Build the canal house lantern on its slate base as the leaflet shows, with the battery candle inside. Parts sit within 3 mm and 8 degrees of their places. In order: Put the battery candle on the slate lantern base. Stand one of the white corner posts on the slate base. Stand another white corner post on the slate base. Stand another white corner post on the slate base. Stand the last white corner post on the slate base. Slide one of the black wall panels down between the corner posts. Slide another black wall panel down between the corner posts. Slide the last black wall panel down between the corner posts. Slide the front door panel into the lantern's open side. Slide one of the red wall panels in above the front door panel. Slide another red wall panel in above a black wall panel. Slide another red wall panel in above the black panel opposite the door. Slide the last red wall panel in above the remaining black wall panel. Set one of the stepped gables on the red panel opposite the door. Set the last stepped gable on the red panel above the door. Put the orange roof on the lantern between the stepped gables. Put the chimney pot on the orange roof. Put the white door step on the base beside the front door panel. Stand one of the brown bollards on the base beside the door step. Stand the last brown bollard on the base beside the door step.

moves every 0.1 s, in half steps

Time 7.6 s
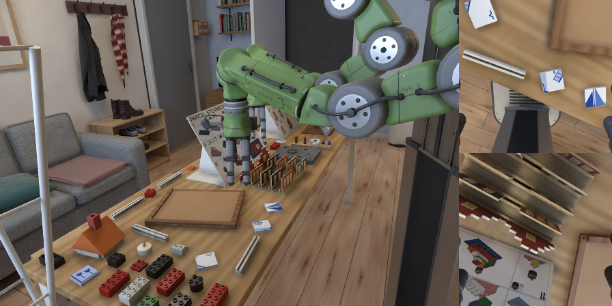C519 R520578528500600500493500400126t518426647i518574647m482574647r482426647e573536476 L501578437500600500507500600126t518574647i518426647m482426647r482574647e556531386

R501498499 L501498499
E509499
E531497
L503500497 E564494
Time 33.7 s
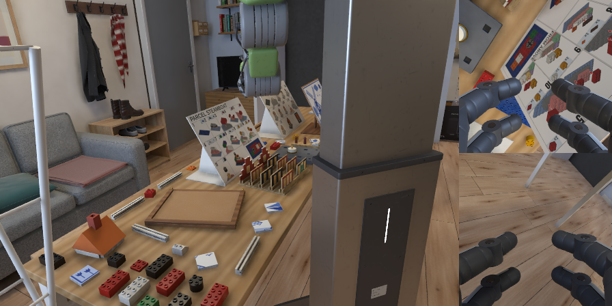C519 R638661554496542591579446528029t518477647i518522647m482522647r482478647e610565482 L515554594493600500401493490026t519522646i518479646m482479646r482521646e521512520

L375454468498514509500
L374460462495514509500
L375468455494514508500
L377474449494514508500
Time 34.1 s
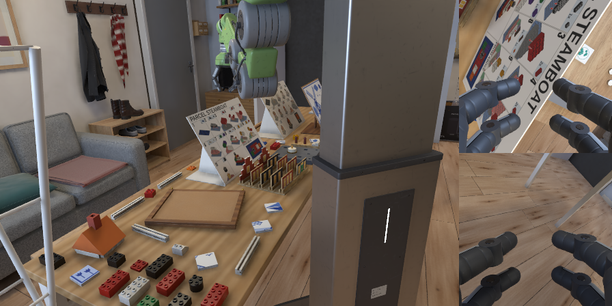C519 R638661554496542591579446528029t518477647i518522647m482522647r482478647e610565482 L487546586488599499401488501027t519522647i518479646m482478646r482521646e510509516

L379482443493514509500
L381486437493514509500
L384490431492514507500
L387496427491514505500e458504469
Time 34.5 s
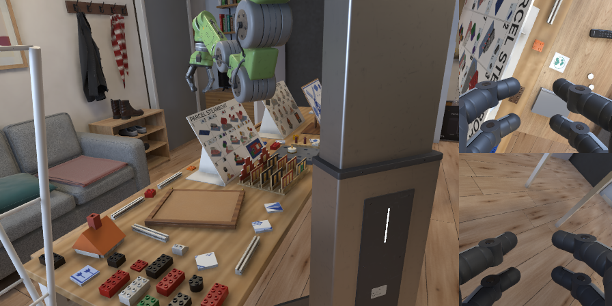C519 R638661554496542591579446528029t518477647i518522647m482522647r482478647e610565482 L462543573483598495402483512027t519522647i518479646m482478646r482521646e500510510

L389502421489512507500e462504468
L393506416488512506500e463510466
L398512412486512504500e465514467
L404516409486512504500e466520466
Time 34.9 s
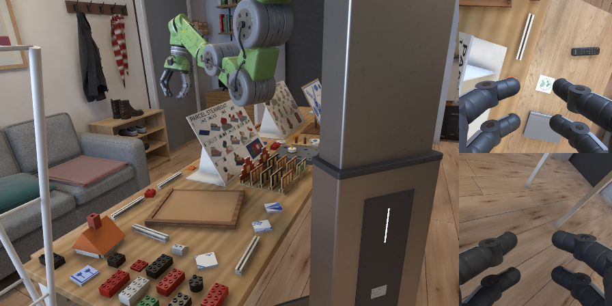C519 R638661554496542591579445528029t518477647i518522647m482522647r482478647e610565483 L438545554479597488404482523027t519522647i518479646m482478646r482522646e492512503

L409522406488512503500e470522464
L411526402488512503500e471522462
L417532399486512502500e473526463
Re500502500 L424538397484512500500e476530463
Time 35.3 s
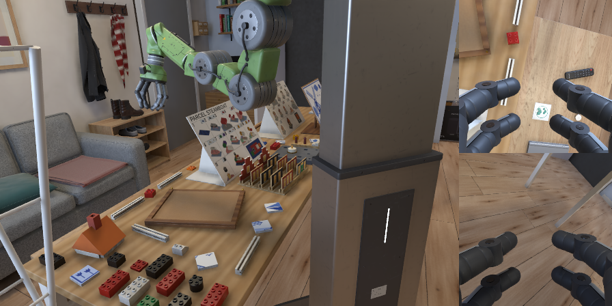C519 R638661554496542591579445528029t518477647i518522647m482522647r482478647e610565482 L419552533477595481407484533027t519522647i518479646m482478646r482522646e485517494

L431546397486510499500
L436552397487510497500
L443560394487510497500
L449566396487510497500
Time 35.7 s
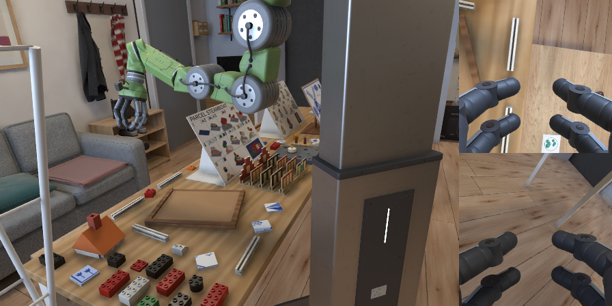C519 R638661554496542591579445528029t518477647i518522647m482522647r482478647e610565482 L405564510478594473409490541027t519522647i518479646m482478646r482522646e480526486

R501500498 L455576399487508497500
L464582403490506497500
L472592407490506497500
L478598414491506498500
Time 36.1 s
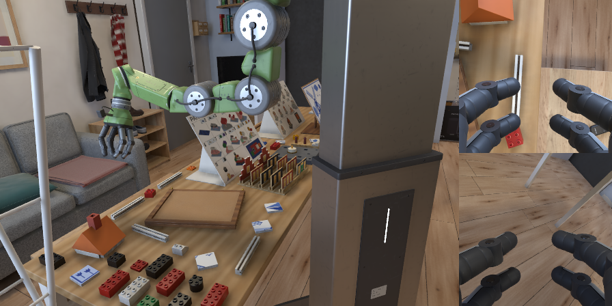C519 R638661554496542591579445528029t518477647i518522647m482522647r482478647e610565482 L397583489480592467411497546027t519522647i518479646m482478646r482522646e478538478

L485606422494506498500
L492612433496504499500
L499606446496502499500
L502592458
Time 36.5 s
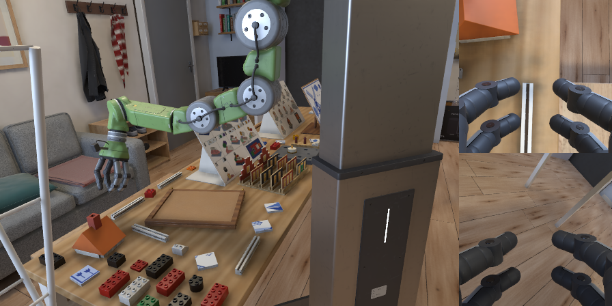C519 R638661554496542591579445528029t518477647i518522647m482522647r482478647e610565482 L395606476482592464412501548027t519522647i518478646m482478646r482522646e479548472

L503566474
L501542486
L499518494
L501504498
